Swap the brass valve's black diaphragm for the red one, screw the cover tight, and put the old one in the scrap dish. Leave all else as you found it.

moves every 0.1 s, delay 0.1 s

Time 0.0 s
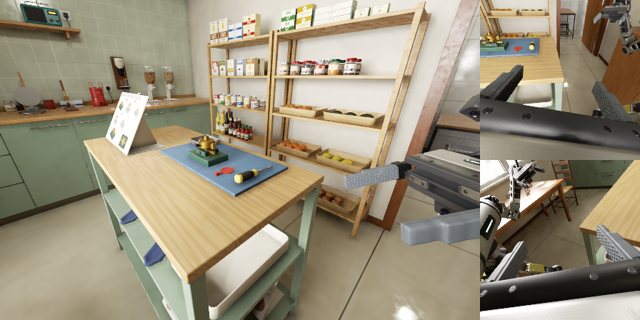C523 R540539301404527501504510599110e609585266 L420538282578521559555521419110e385584206 E490523

hold
E491504
E467515
E434529
E401544
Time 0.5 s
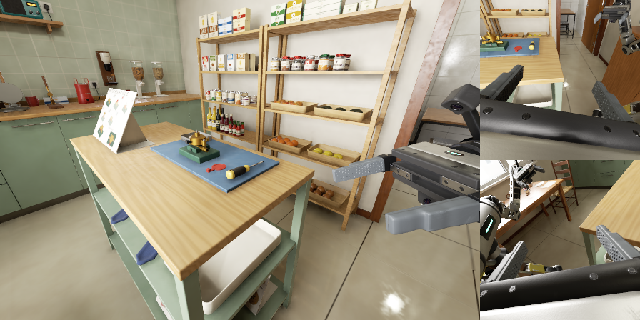C526 R531538306404527490492510599110e604584278 L414537272571521567564521426110e389583193 E483526

E378554
E369558
E376555
E397546
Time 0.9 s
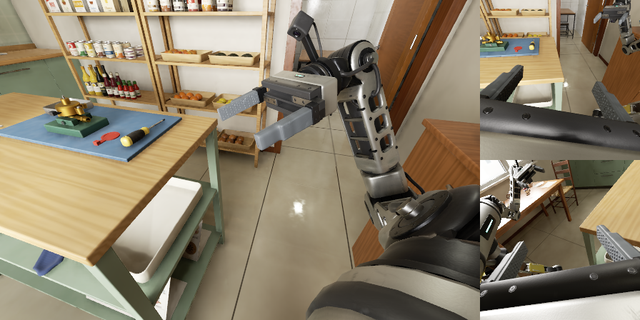C538 R492533312419527447448510585110e569579321 L404532229532521592591521463110e416578146 E457538

E430531
hold
hold
hold
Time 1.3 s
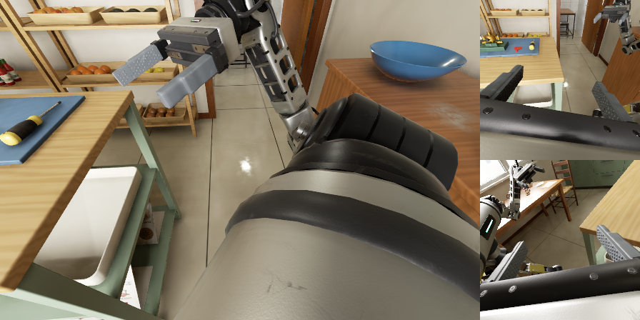C546 R467530306439527425425510565110e538576338 L408529200503521598598521492110e445575126 E439546

hold
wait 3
R500498500 L500498500
R500493500e500493500 L500493500e500493500
R500487500e500487499 L500487500e501487500
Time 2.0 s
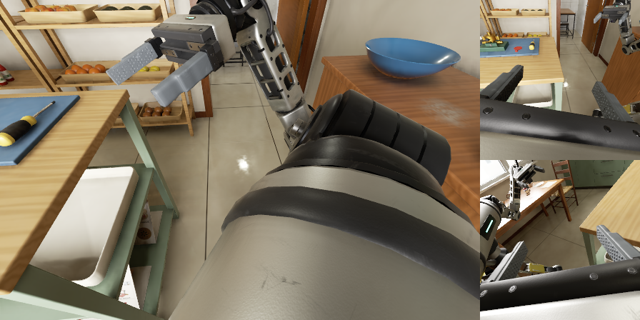C546 R467530306440527425424510564110e537576339 L408529200502521598598521493110e446575125 E439546

R500481500e500481500 L500481500e500481500
R500477500e500477502 L500477500e498477499
R500475500e499475503 L500474500e497476499
R500477500e499478501 L500477500e499478500
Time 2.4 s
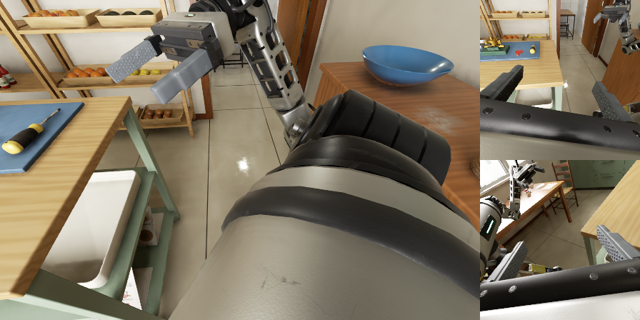C546 R467529306440527425424510564110e537574339 L408528200503521598598521493110e445573125 E439546

R500478500e500478500 L500478500e500478500
R500479500e500479500 L500479500e501479500
R500479500e500479500 L500479500e500479500
R500480500e500480500 L500480500e500480500
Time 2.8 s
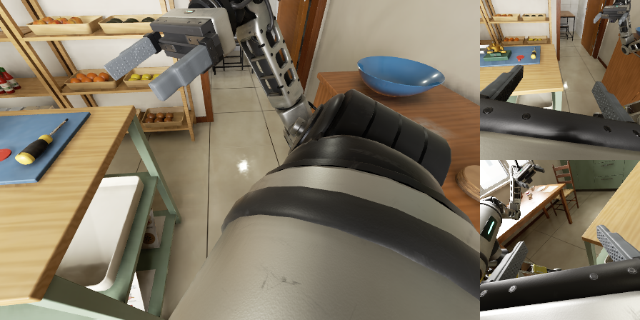C546 R467528306440527425424510564110e537575339 L408527200502521598598521493110e445574125 E439546

R500480500e500480500 L500480500e500480500
R500480500e500480499 L500481500e500481500
R500480500e500480499 L500480500e500480500
R500480500e500480500 L500480500e500480500
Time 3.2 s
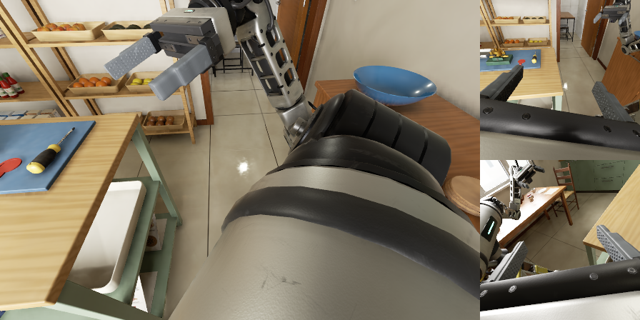C546 R467528306440527425424510564110e537575340 L408527200502521598598521493110e445574125 E439546

R500481500e500481500 L500481500e500480500
R500482500e500482499 L500482500e501482500
R500485500e501485497 L500485500e503484502
R500491500e501490496 L500491500e503490502
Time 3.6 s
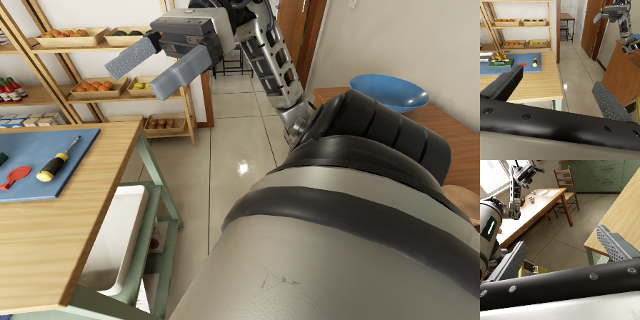C546 R466528306440527425424510564110e537575339 L408527200502521598598521493110e445574125 E439546

hold
R500500500
hold
hold
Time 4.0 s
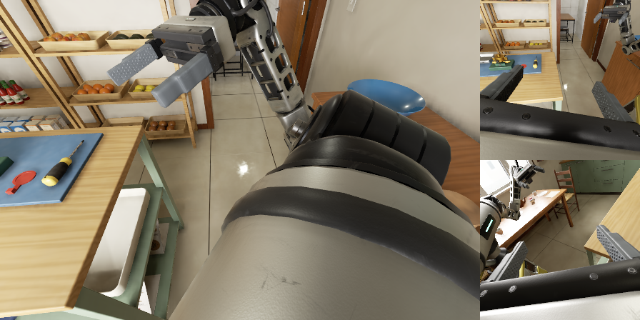C546 R467530306440527425424510564110e537576338 L408529200502521598598521493110e446575126 E439546

hold
hold
L498500501500500501500
L495499502501499503500
L492497504502498506500
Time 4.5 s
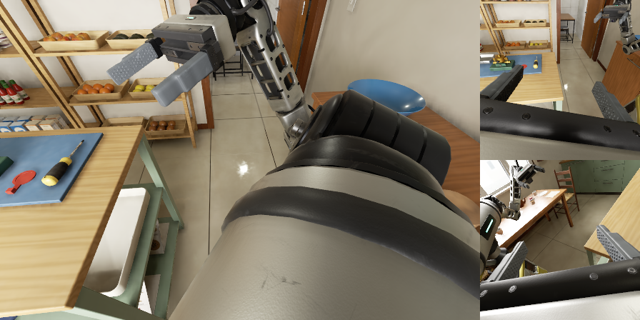C546 R467530306440527425424510564110e537576338 L407529200502521598597522493110e445575126 E439546

L488496505503497508500
L484495506504496510500e494504507
L481494508504495513500e492505509
L479492510504494516500e490505509
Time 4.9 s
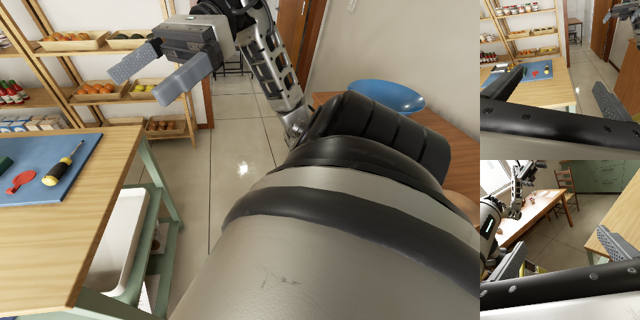C546 R467530306440527425424510564110e537576338 L402527202495516599594535499110e444576127 E439546

L476490511505493518500e489504510
L473488511505492521500e488504512
L471486512504491524500e486503514
L470483514504490526500e485503515
